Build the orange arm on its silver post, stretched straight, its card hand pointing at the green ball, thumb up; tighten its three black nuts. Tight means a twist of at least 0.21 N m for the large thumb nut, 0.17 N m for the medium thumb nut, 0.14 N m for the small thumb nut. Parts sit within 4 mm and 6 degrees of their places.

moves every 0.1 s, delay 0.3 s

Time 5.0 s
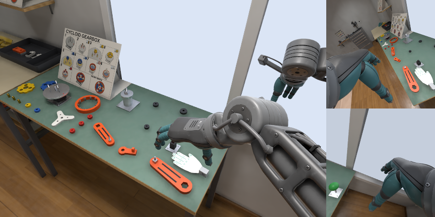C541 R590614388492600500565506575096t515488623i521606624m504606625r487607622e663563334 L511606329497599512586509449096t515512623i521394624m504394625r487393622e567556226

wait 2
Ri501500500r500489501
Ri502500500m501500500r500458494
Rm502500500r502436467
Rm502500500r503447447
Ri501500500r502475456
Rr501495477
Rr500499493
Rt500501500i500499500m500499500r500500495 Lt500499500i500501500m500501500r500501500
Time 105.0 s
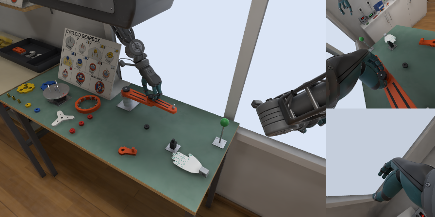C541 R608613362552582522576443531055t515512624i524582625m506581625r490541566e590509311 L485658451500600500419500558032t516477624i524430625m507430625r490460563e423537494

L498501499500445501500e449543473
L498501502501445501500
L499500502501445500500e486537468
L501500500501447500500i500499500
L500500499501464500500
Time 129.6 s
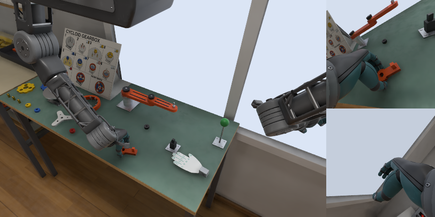C541 R608613362552582522576443531055t515512624i524582625m506581625r490541566e590509311 L455685394500600500484500401041t515481624i523425625m506424625r490459565e398578412

Lt500497500i500505500m500504500
Lt500502500m500504500
Li500499500m500504500
Lt500496500i500502500m501500500
Lt501486498i500504499m500502499r500500498
Lt502481496i499507498m500504498r500500497
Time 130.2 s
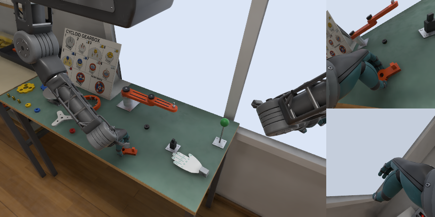C541 R608613362552582522576443531055t515512624i524582625m506581625r490541566e590509311 L455685394500600500484500401033t515478624i524430626m506430625r490459566e398578412

Li499509498m500507498
Lr500500497
Lt501483496i499511498m500509497r500500497
hold
Lr500499497
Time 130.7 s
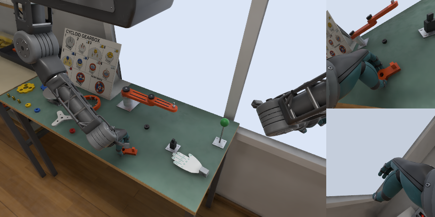C541 R608613362552582522576443531055t515512624i524582625m506581625r490541566e590509311 L455685394500600500484500401031t515475624i524429625m506430625r490459563e398578412

hold
hold
L500494500r500499497
L501487500
L504477503500501500500
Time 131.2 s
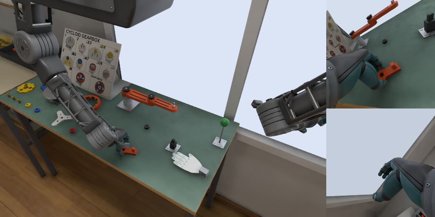C541 R608613362552582522576443531055t515512624i524582625m506581625r490541566e590509311 L455685394500600500484500401030t515475624i524430625m506430625r490459559e398578412

L508470506500502500500e486498514
L515464512500503500500
L521461517500504500500
L527461522500506500500
L531465525501507500500
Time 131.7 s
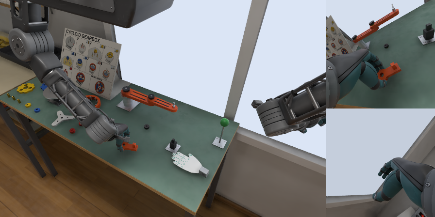C541 R608613362552582522576443531055t515512624i524582625m506581625r490541566e590509311 L457677395500600500483500401030t515476624i524430625m506431625r490458556e393577415

L535470528501507500500e508502520
L537474527500507500500e512503521
L538477529500508500500t503482496r500499500e515503520
L539480530501508500500e517503519
L540484531501508500500e520503519
